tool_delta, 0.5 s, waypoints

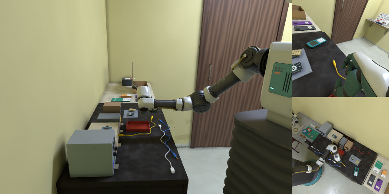R 16 467 1171, -23 92 33, 76 -5 65, 18, tips 16 24 106, 17 70 107, 7 44 74, -10 40 66, -21 39 60. Base. Camera 538, 0 30 96, 100 -1 0

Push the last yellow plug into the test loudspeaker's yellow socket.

R501567545494496525501t500500500i500500500m500500500r500500499l501500499 B500500500
